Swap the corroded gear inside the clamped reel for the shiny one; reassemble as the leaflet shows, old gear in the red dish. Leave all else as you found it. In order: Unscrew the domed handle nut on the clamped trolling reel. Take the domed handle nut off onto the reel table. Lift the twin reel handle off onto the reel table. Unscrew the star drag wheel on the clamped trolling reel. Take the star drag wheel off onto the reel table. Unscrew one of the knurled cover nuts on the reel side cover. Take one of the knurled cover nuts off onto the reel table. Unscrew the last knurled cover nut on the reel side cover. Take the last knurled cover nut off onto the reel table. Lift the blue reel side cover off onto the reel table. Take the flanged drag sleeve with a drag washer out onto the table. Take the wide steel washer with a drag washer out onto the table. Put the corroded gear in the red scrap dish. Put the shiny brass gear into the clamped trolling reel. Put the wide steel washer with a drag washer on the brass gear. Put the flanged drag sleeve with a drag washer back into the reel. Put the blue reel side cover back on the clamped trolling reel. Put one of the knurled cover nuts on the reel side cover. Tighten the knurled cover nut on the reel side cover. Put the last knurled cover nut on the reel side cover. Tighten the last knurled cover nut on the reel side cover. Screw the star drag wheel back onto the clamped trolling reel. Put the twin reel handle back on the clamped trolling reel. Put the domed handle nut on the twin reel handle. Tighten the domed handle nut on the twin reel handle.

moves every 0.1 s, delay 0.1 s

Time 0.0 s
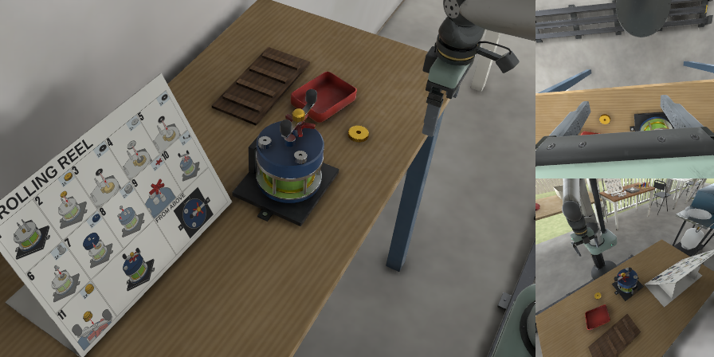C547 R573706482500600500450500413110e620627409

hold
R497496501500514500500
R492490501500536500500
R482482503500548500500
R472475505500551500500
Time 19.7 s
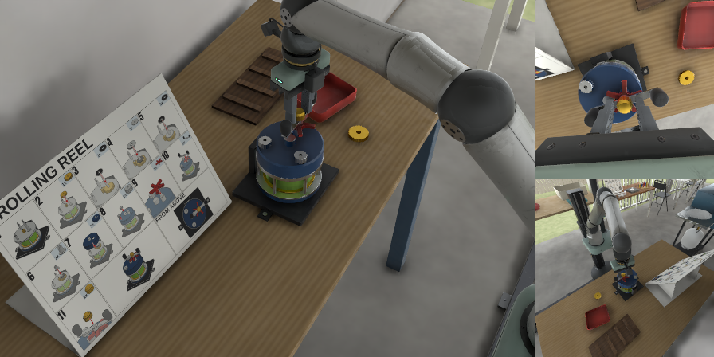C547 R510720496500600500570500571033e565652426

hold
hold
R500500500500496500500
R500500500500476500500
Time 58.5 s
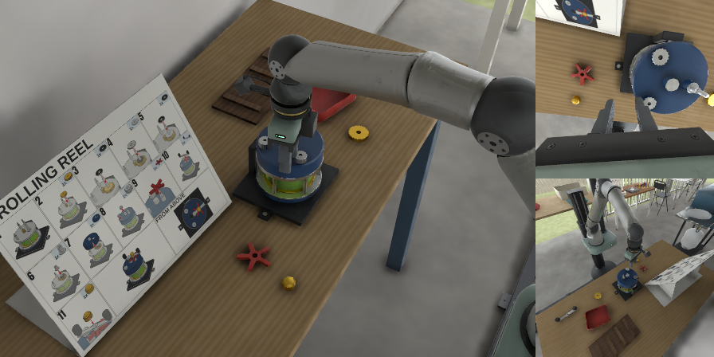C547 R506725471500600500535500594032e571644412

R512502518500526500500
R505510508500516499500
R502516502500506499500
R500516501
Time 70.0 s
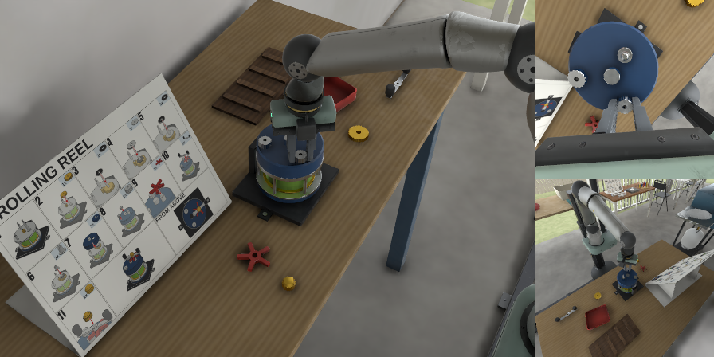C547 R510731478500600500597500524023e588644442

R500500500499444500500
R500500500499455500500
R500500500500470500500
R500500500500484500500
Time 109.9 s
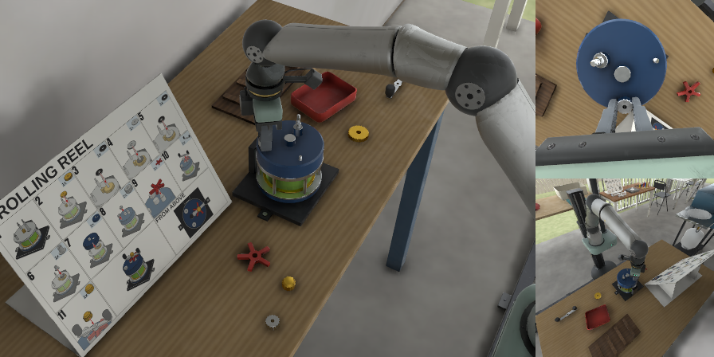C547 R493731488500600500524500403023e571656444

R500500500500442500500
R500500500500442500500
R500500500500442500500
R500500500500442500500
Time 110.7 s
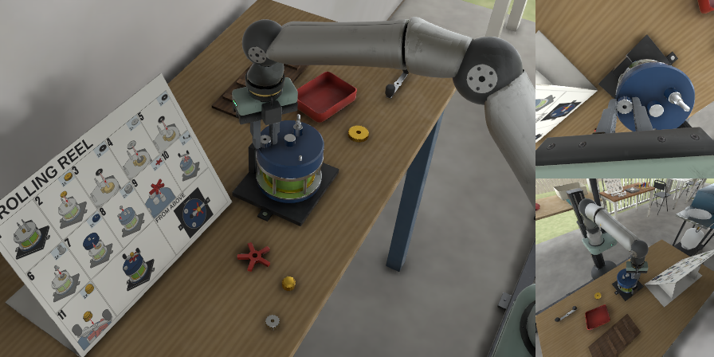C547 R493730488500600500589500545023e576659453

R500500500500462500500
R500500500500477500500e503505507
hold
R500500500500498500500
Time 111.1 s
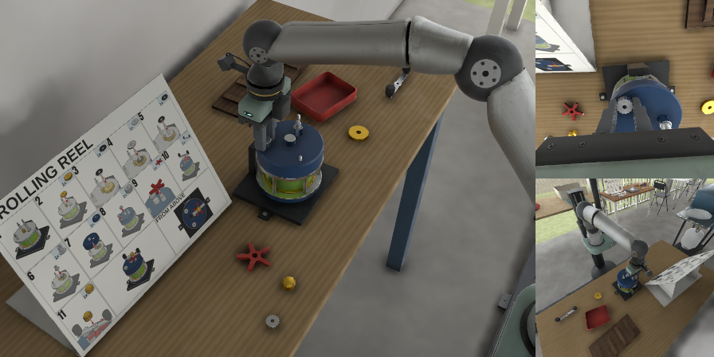C547 R494730488500600500549500587023e578661457

hold
hold
R500500500500500500510
R500500500500500500509
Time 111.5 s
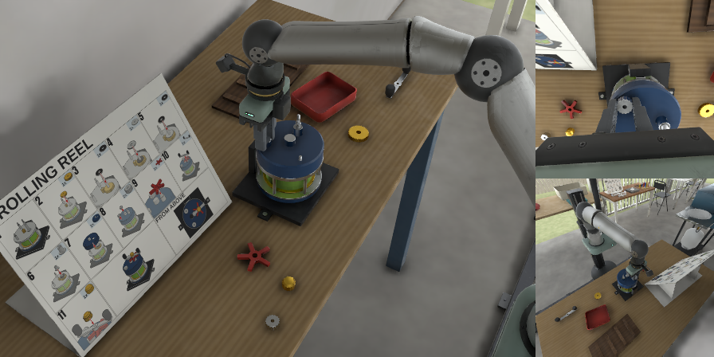C547 R494730488500600500547500588023e578661457

hold
hold
R500500500500514500500
R500500500500537500500
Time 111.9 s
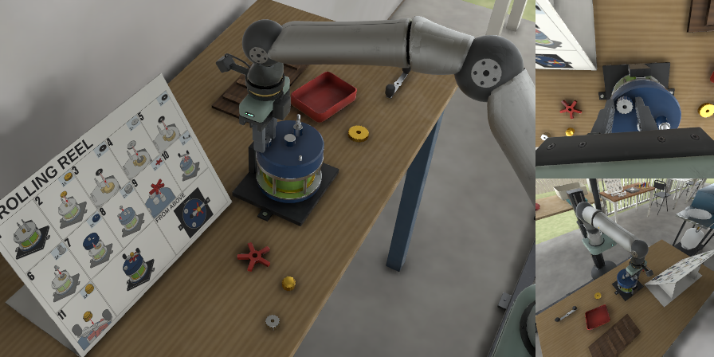C547 R494730488500600500550500587032e578661457

R500500500500553500500
R500500500500557500500
R500500500500558500500
R500500500500558500500
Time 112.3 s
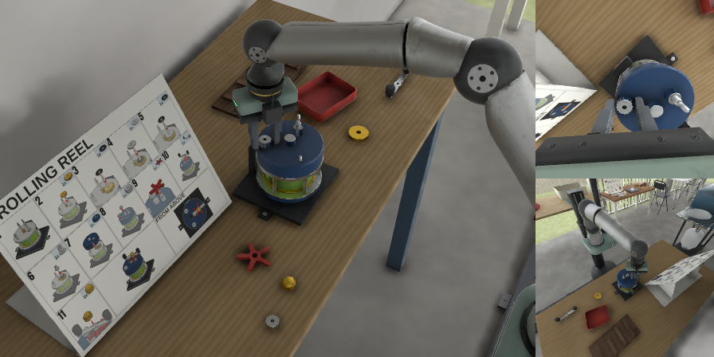C547 R494731488500600500597500525032e576659453

R500499500500557500500
R500500500500558499500
R500500500500558499500
R500500500500558500500
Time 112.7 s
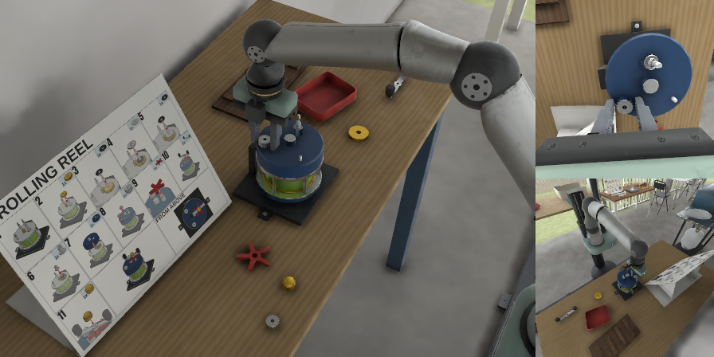C547 R493731488500600500580500440032e573657448

R500500500500558500500
R499500500500557500500
R499500500500557500500
R500500500500558500500
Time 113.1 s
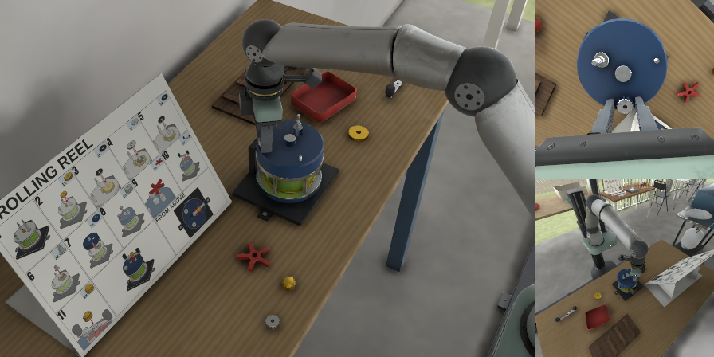C547 R493730488500600500504500400032e571656444

R501500500500558499500
R500500500500558499500
R500500500500558500500
R500500500500558500500
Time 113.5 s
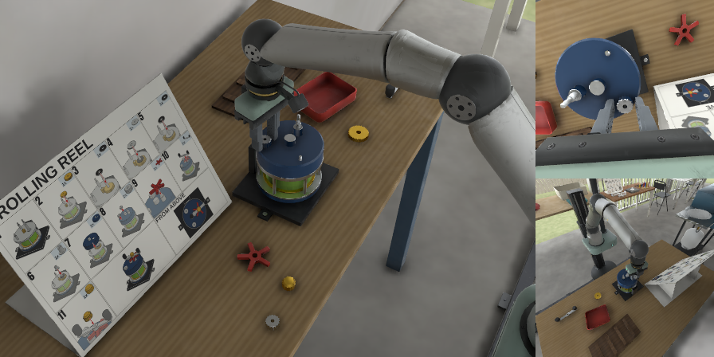C547 R493730488500600500424500435032e568656439

R500500500500557500500
R500501500500557500500
R500500500500558500500
R500500500500558500500
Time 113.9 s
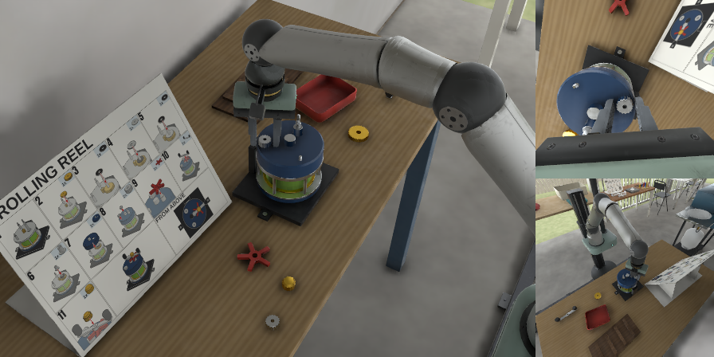C547 R494730488500600500402500518032e565656435

R500500500501558500500
R500500500501558500500
R500500500500557500500
R500500500500557500500
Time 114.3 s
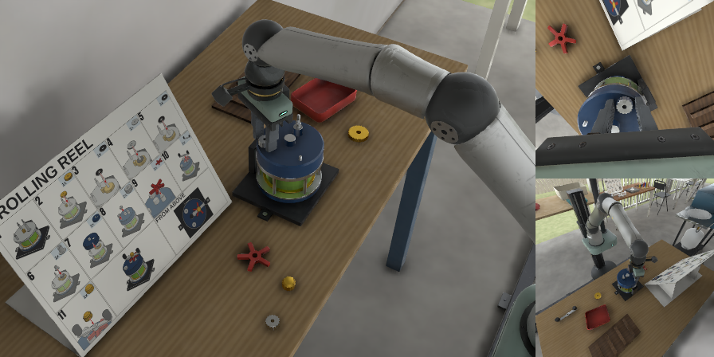C547 R493730488500600500452500588032e562657430

R500500500500558500500
R500500499500558500500
R500500500500550500500
R500500500500537500500
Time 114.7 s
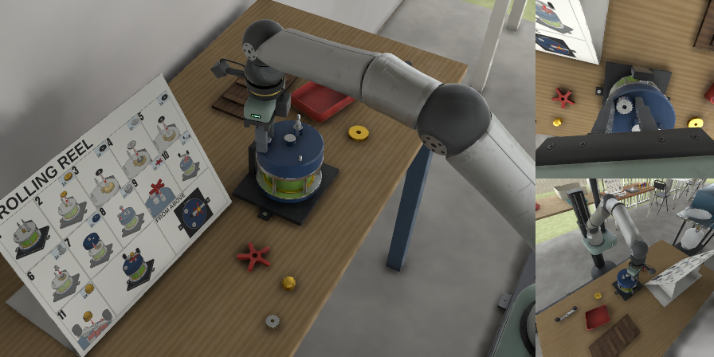C547 R493730488500600500537500593032e558659426

R500500500500523500500
R500500500500510500500
hold
hold
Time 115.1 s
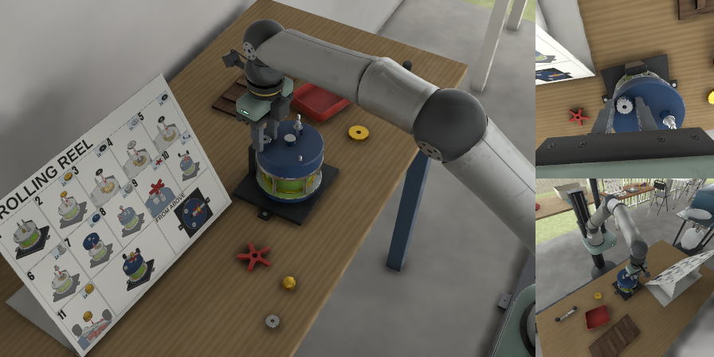C547 R493730488500600500563500578032e557660425

R500500500500499500468
hold
hold
hold
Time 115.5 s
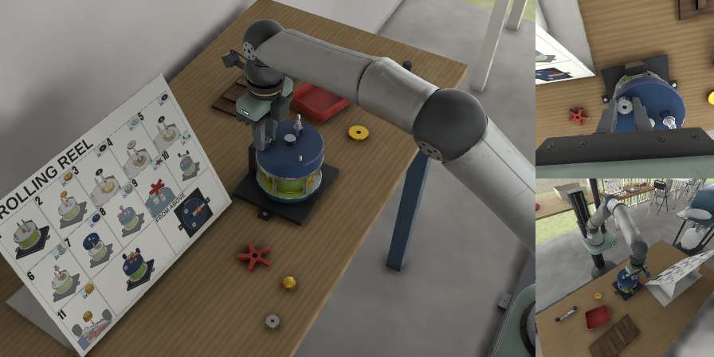C547 R493730488500600500562500578023e557660425

R500500500500496500500
R500500500500475500500
R500500500500453500500
R500500500500444500500
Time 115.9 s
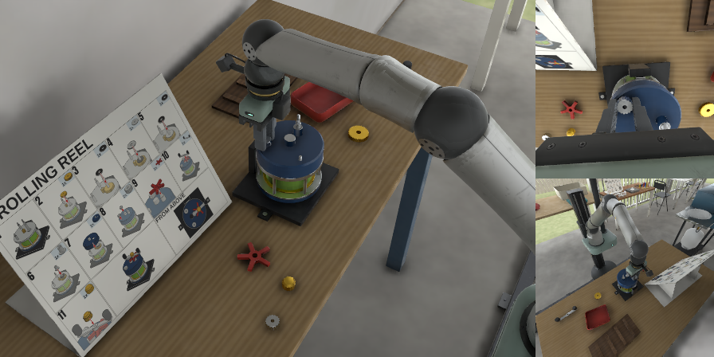C547 R493730488500600500539500592023e557659425

R500500500500443500500
R500500500500443500500
R500500500500442500500
R500500500500442500500
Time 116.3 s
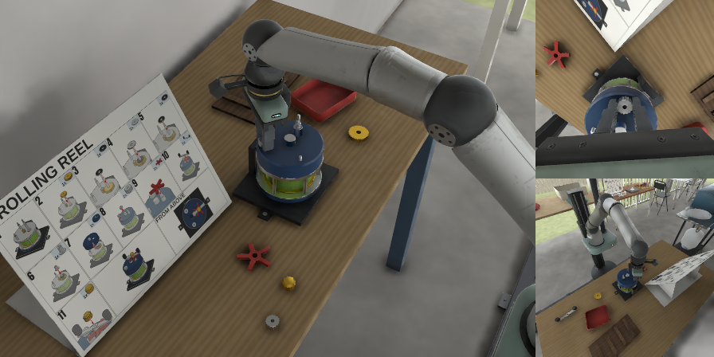C547 R493730488500600500454500589023e561657429

R500500500500442500500
R500500500500442500500
R500500500500442500500
R500500500499442500500
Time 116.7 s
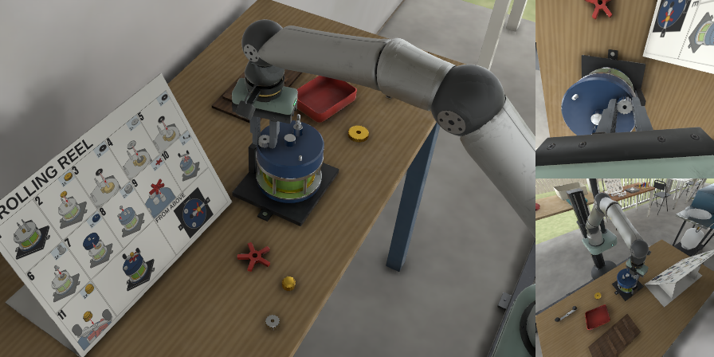C547 R493730488500600500402500519023e564656433

R500500500499442500500
R500500500500443500500
R500500500500443500500
R500500500500442500500
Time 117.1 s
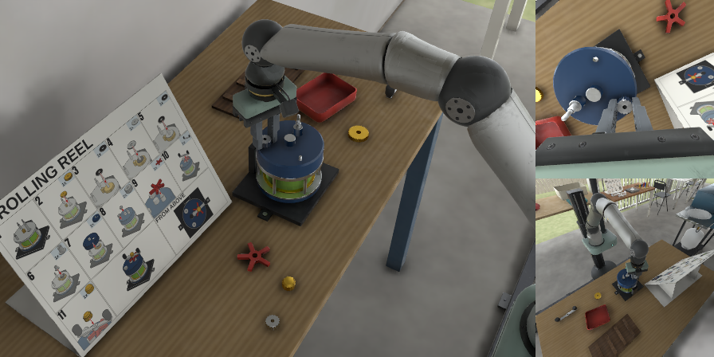C547 R493730488500600500424500436023e567656438

R500500500500442500500
R500500500499442500500
R500500500500442500500
R500500500500442500500
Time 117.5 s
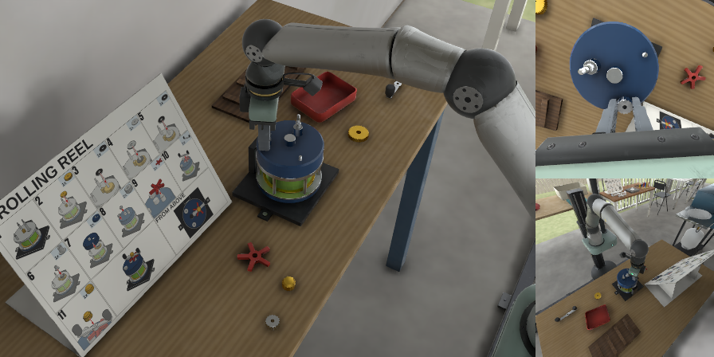C547 R494730488500600500503500400023e570656442

R500500500499442500500
R500500500500443500500
R500500500500443500500
R500500500500442500500
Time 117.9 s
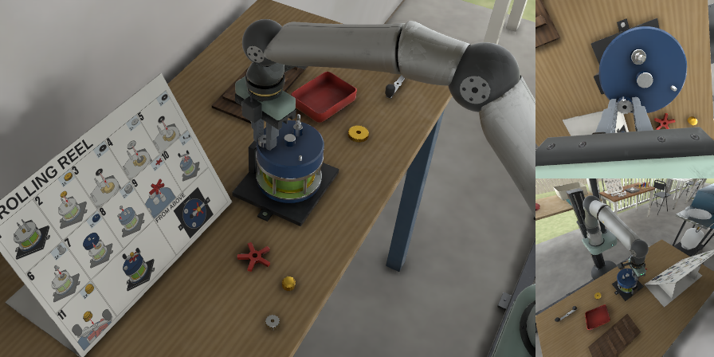C547 R493730488500600500579500439023e573656447

R500500500500442500500
R500500500500442500500
R500500500500442500500
R500500500500442500500
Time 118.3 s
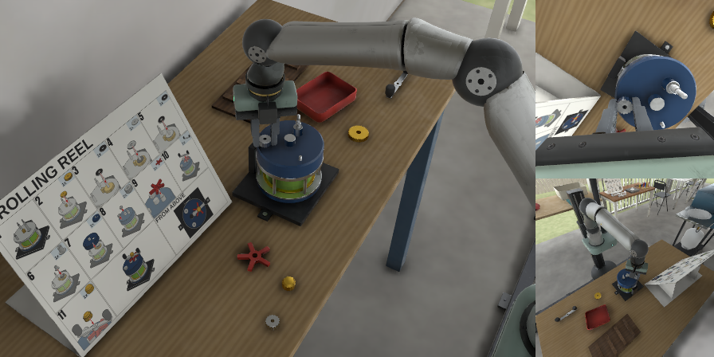C547 R493730488500600500597500524023e575658451

R500500500500444500500
R500500500500456500500
R500500500500470500500
R500499500500484500500
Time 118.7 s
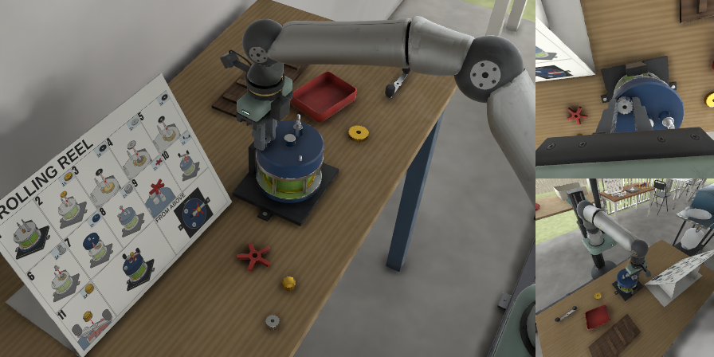C547 R493730488500600500555500583023e577660456

R500497500
hold
hold
hold
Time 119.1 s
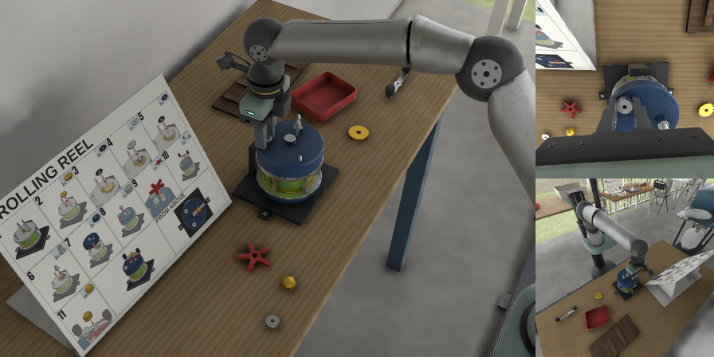C547 R494729488500600500547500588023e578660456

R500494500
R500489499500502500500
R499488497500510500500
R498491494500519500500
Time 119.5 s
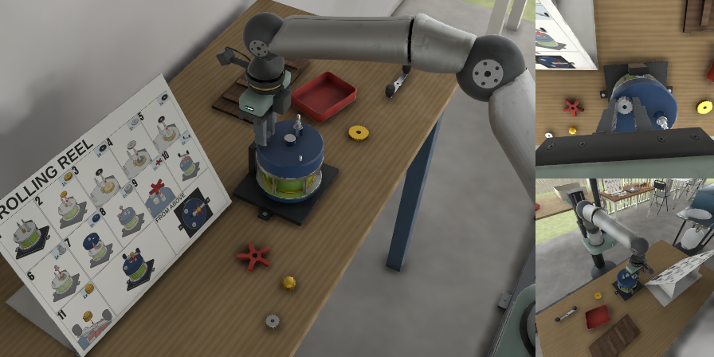C547 R493726488500600500551500586023e578659456

R494495483500529500500e496495491
R490498470500536500500
R487500458500538499500
R485500451500539500500
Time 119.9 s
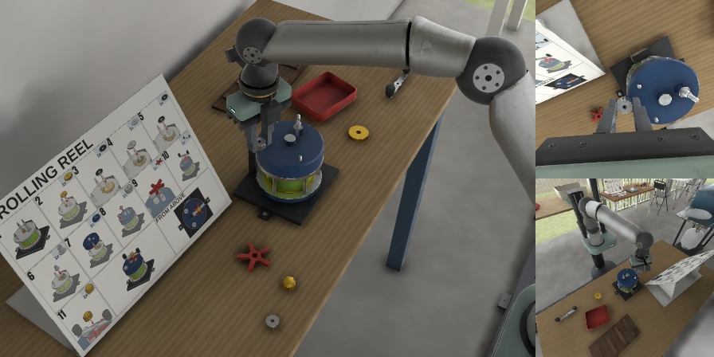C547 R490724478500600500584500554023e576657451

R483501448500539500500
R484503447500539500500
R483512447500539500500
R484523447500539500500
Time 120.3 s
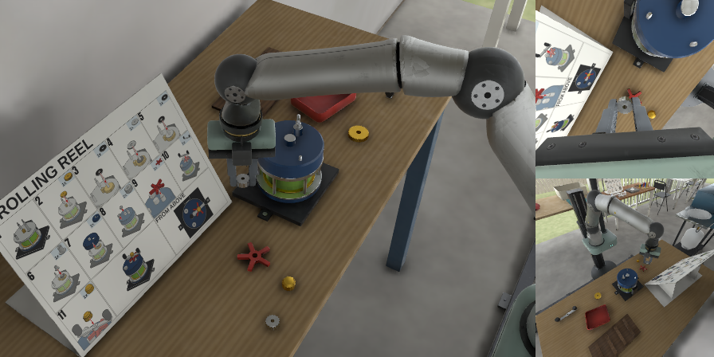C547 R483726455500600500600500497023e571653439

R483531448499540500500
R483536449500540500500
R484539452500539500500
R486538456500539500500
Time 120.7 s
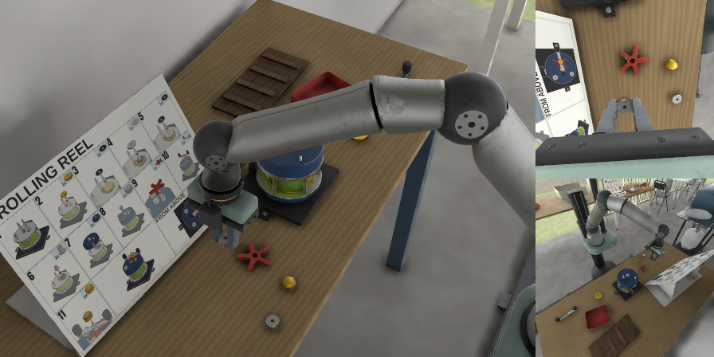C547 R476740431500600500580500440023e563655428

R490537467500539500500
R494536478500537501500
R497529489500527501500
R499520497500514500500
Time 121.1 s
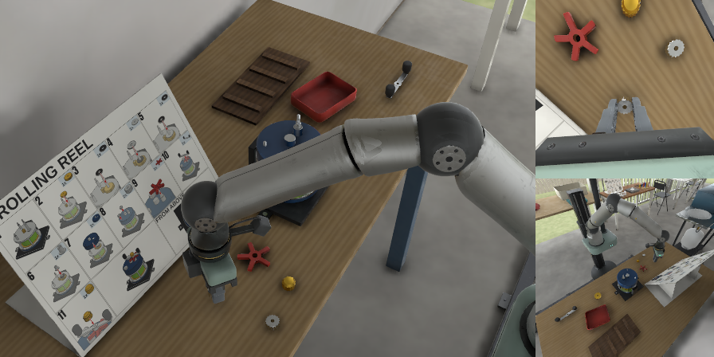C547 R472757418500600500535500406023e555660418

R500514500500506500500
R500509500
hold
R500501500500500500510
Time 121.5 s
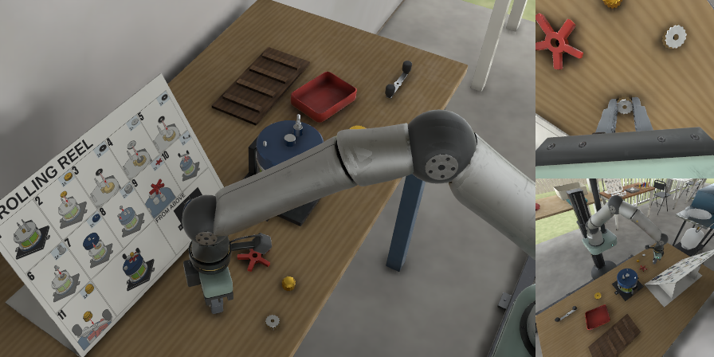C547 R471762418500600500527500404023e552663417

R500501500500500500509
hold
hold
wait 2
R500492500
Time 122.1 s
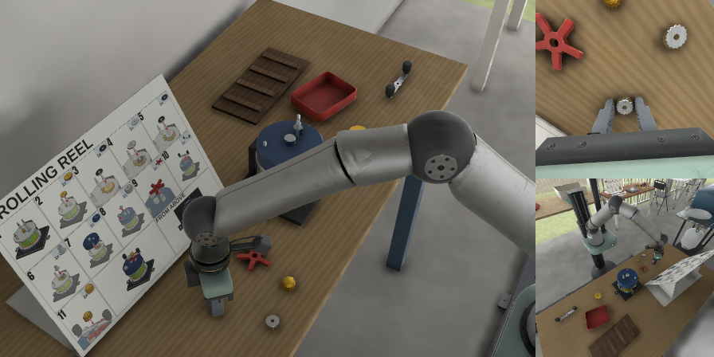C547 R471762418500600500527500404032e552663417

R501483501500503500500
R503472507500516500500
R506464515500529500500
R514460528500536500500
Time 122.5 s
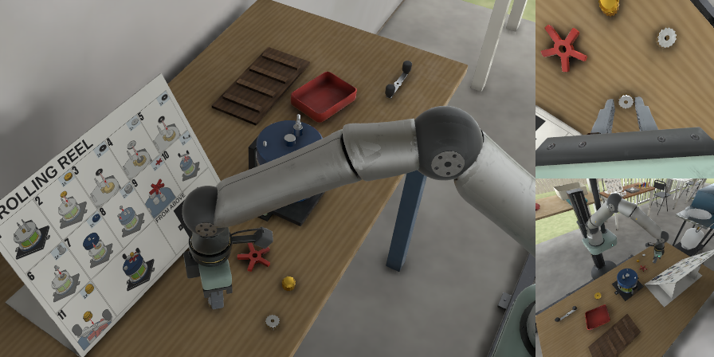C547 R472755419500600500516500401032e555660416

R520459541500539500500
R524458549499540500500
R525459552500540500503
R526465554500539499500
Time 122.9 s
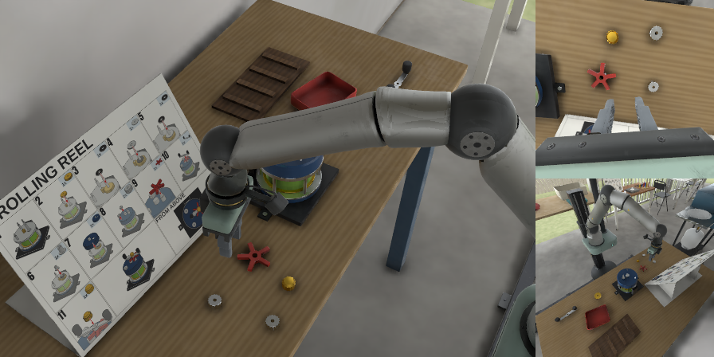C547 R480737436499600500459500409032e565650418

R525473553500539499500
R525484554500540500500
R526493553500540500500
R526498553500539499500
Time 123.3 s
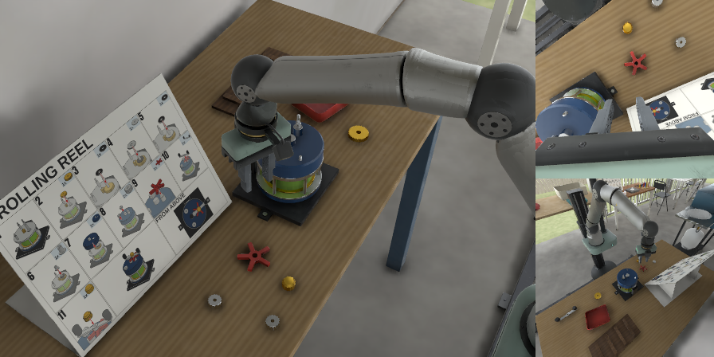C547 R491725460500600500413500450035e571646422

R524500552500539500500
R521500546500539500500
R518501537500539500500
R511503523501536500500
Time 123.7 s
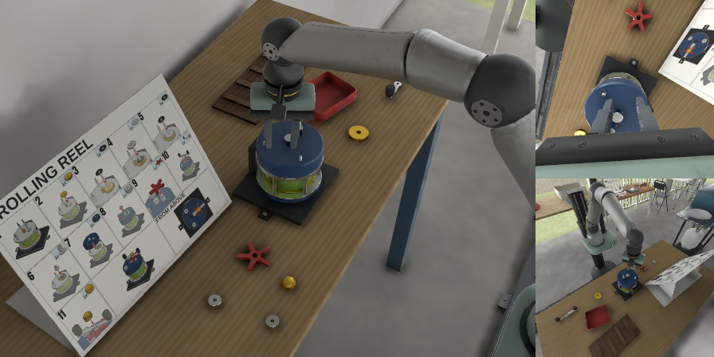C547 R502724482500600499400500509035e572647428

R506505512501530500500
R502512505500517500500
R501518501500505500500
R500516500
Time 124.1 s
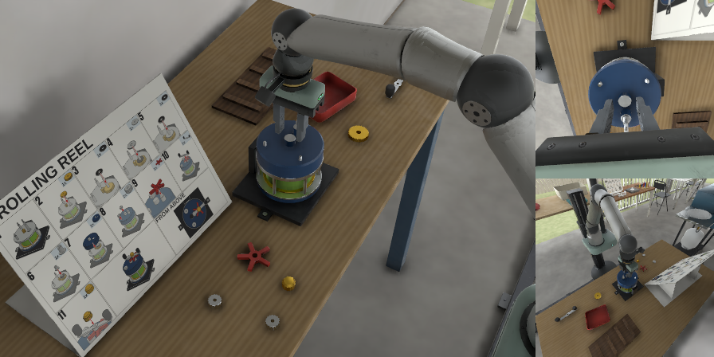C547 R505727489500600500414500550035e571649430

R500510499
R500505500
hold
hold
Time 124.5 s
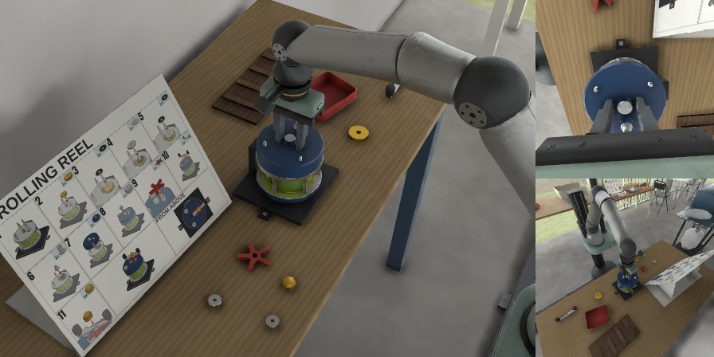C547 R506732489500600500414500550035e570650430

R500501500
R500500500500500500465
hold
hold
hold
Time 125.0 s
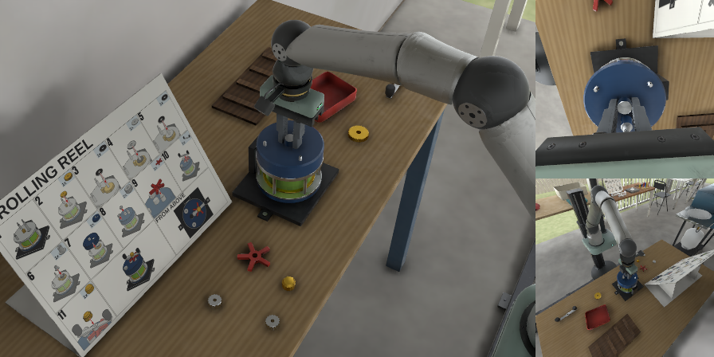C547 R506732489500600500414500551021e570650430

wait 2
R500493500
R500484500
R500472500
R499463500
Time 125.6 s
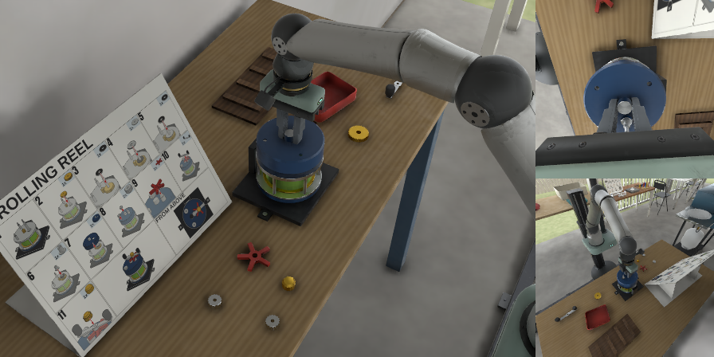C547 R506727489500600500414500550021e571649430

R500460500
R500462500
R500469500
R499478498
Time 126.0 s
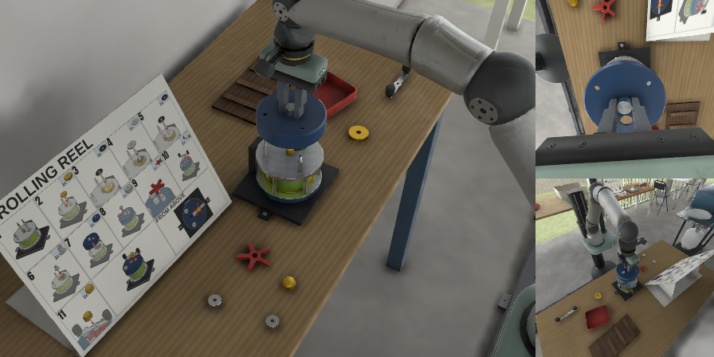C547 R505710489500600500414500550021e573647429

R495489491
R489496481
R482499467
R477499456
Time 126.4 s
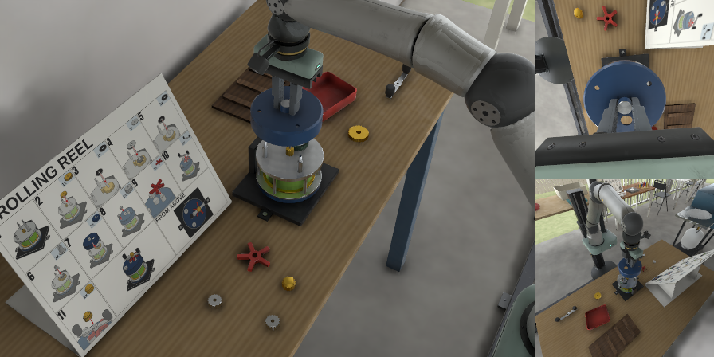C547 R502706483500600500414500551021e573647427

R474500450
R473500449
R473500448
R473500448
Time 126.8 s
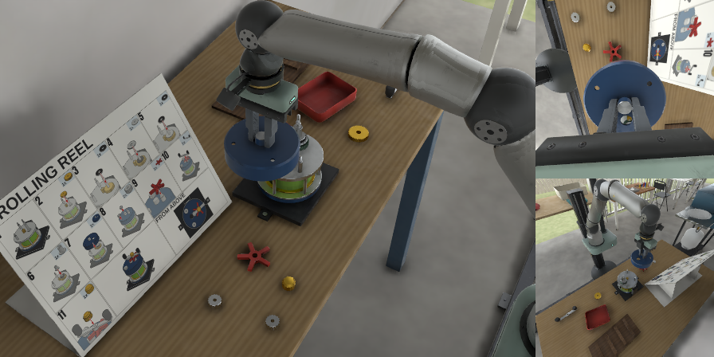C547 R491706461500600500414500551021e570646419

R473500448
R473502448
R473510448
R473521448
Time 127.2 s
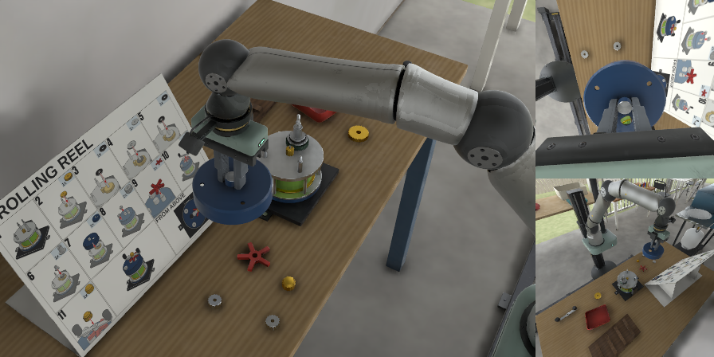C547 R479707438500600500414500551021e565648410

R473530448
R473537448
R473540448
R473541449
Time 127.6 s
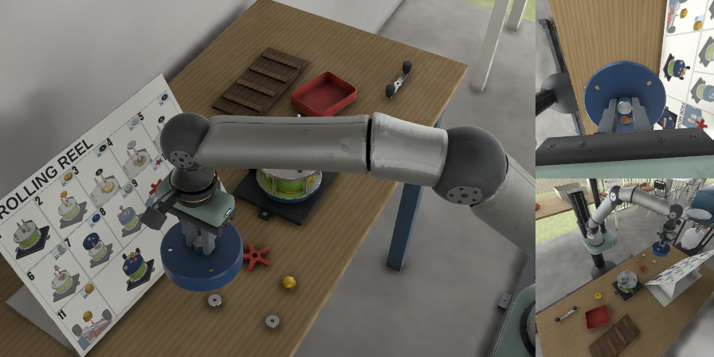C547 R466721414500600500414500551021e557655402

R474540451
R476540454
R481540464
R487539476
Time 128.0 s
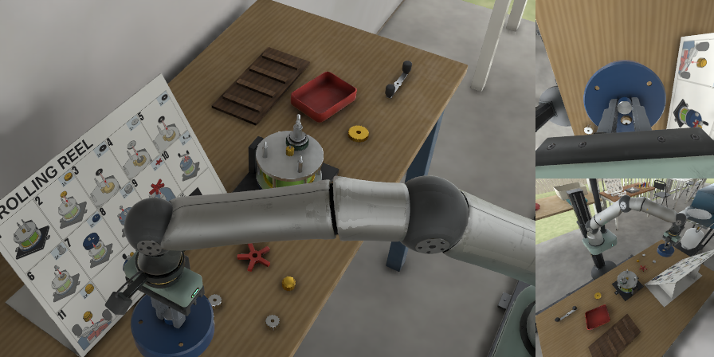C547 R456740393500600500414500550021e546669393

R493532488
R498524495
R500515499
R500509500
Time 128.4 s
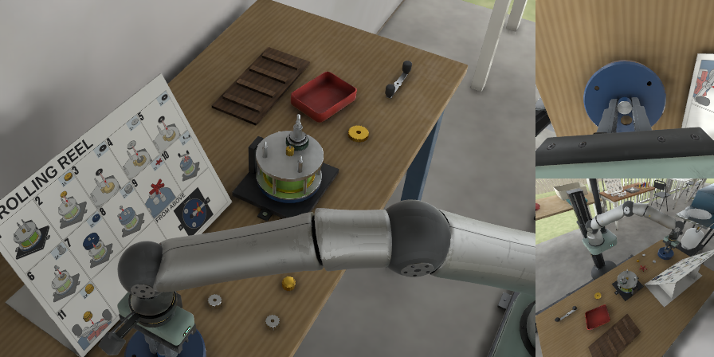C547 R453753388500600500414500550021e542677389

hold
R500501501500500500513
hold
hold
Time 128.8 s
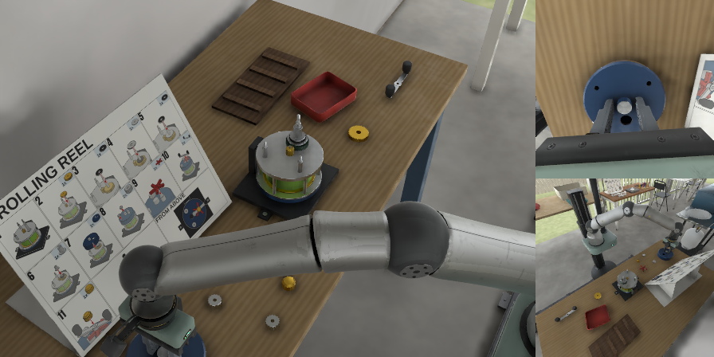C547 R453755388500600500414500550034e542678389

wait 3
R500494500
R501485501
R502472504
R505464510
